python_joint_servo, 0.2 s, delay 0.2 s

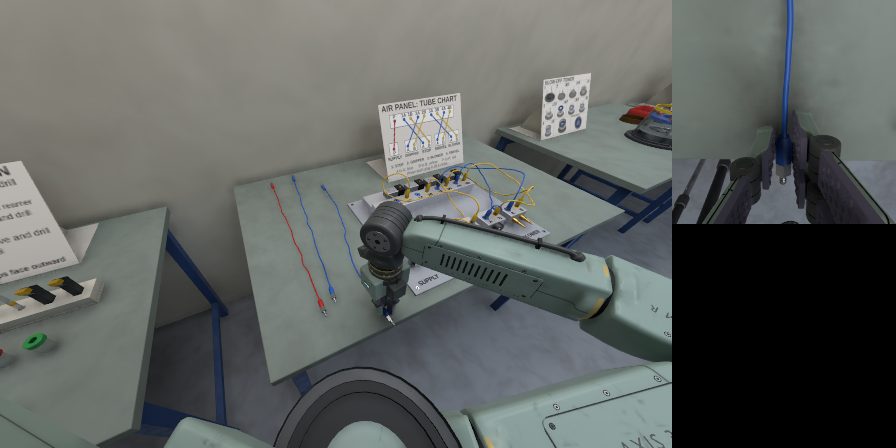R joints 70 104 -82 145 104 -90 -150, 501 -8 851, -2 -13 -99, 70 -71 7, 12. Torso joints 620. Base. Camera 235 24 1354, 69 21 -69, 30 -95 0
arm.servo_j([1.217, 1.821, -1.439, 2.523, 1.811, -1.572, -2.614])
arm.gripper.move(0.012)
torso.move(0.620)
base.move(0.000, 0.000, 0.000)

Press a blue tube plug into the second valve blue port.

arm.servo_j([1.325, 1.863, -1.158, 2.479, 1.949, -1.620, -2.661])
arm.gripper.move(0.000)
